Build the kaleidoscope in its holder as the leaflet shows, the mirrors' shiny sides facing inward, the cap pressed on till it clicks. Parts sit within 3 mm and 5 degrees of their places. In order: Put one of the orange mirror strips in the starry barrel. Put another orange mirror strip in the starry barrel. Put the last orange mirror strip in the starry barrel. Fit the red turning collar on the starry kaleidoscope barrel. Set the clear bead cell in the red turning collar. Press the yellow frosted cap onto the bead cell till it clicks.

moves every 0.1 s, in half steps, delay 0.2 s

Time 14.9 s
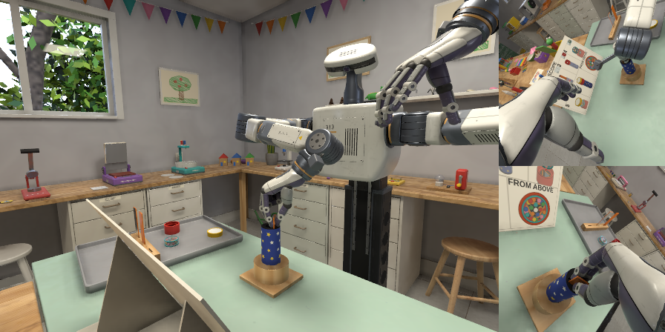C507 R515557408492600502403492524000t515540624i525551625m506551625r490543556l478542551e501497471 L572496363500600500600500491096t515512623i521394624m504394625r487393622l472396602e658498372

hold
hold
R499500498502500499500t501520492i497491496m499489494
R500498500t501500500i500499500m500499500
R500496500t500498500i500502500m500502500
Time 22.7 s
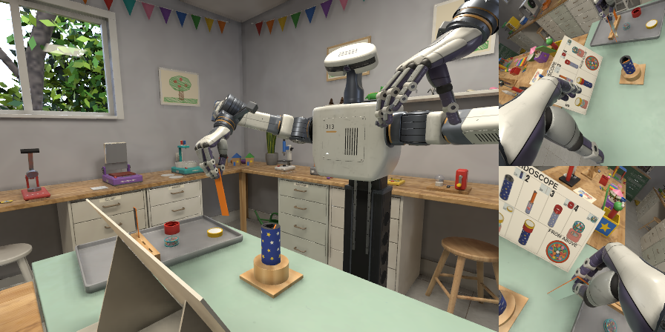C507 R482527422512598481428495430000t515539623i523551625m507550625r490543556l478542551e473480530 L572496363500600500600500491096t515512623i521394624m504394625r487393622l472396602e658498373

R589490462496496495500e514480446
R580498467496496498500e514486448
R560512474496496498500e510498460
R538522486497498497500
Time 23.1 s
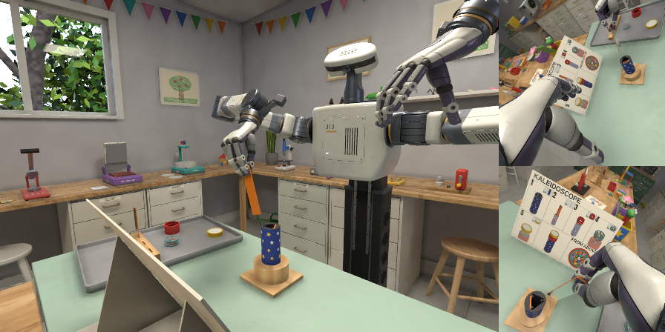C507 R499525415515597478430495429000t515539623i523551625m507550625r490543556l478542551e475477521 L572496363500600500600500491096t515512623i521394624m504394625r487393622l472396602e658498373

R516522494
R506514498
hold
hold
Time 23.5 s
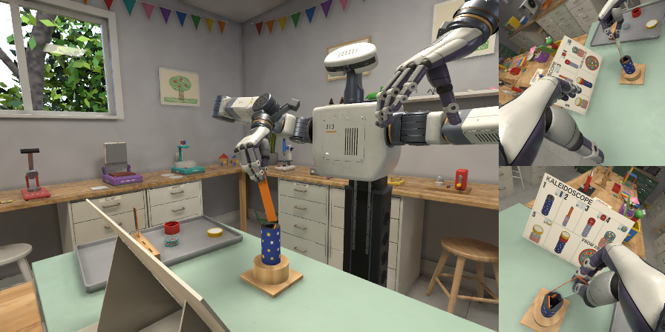C507 R506529412516596477431494428000t515539623i523551625m507550625r490543556l478542551e477478515 L572496363500600500600500491096t515512623i521394624m504394625r487393622l472396602e658498373

R500500500
hold
R498500501498498501500
R499502498495494504500
R499504498494492508500t504537479i495482491m497482488
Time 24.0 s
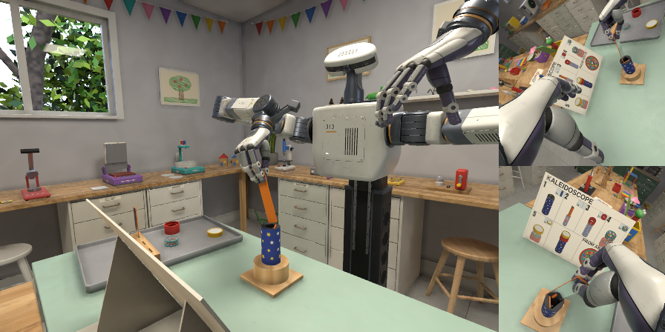C507 R506529411516596477431494428000t515539623i523551625m507550625r490543556l478542551e476478514 L572496363500600500600500491096t515512623i521394624m504394625r487393622l472396602e658498373

R499506498495494507500
R500508500
R500510500i494484492
R500508500
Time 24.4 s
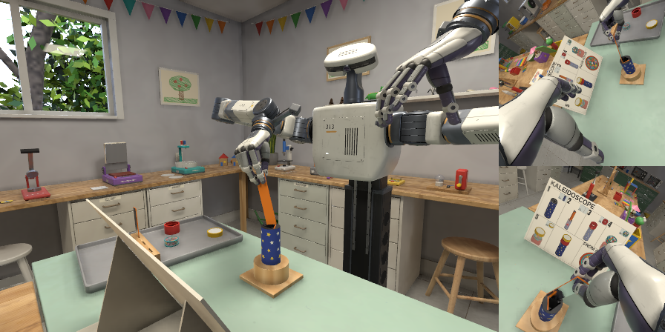C507 R506530411513596475435489425000t516539624i525550625m507550625r490543556l478542551e476479515 L572496363500600500600500491096t515512623i521394624m504394625r487393622l472396602e658498373

R497506497
R493504495i495482491
R493502495
R495500497501500502500
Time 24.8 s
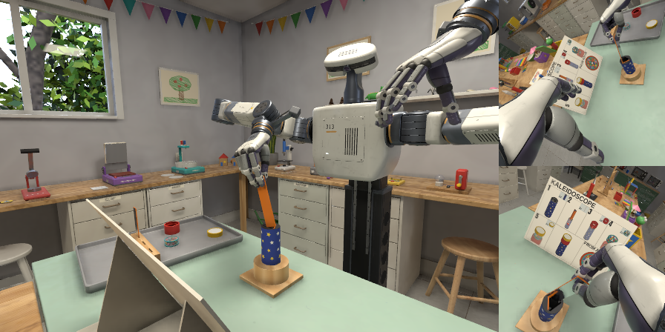C507 R505532411513596474435489425000t515539623i523551625m507550625r490543556l478542551e476481515 L572496363500600500600500491096t515512623i521394624m504394625r487393622l472396602e658498373

R496498498504500505500
R497498500504500505500
R501498502504504505500
R501500502505510506500
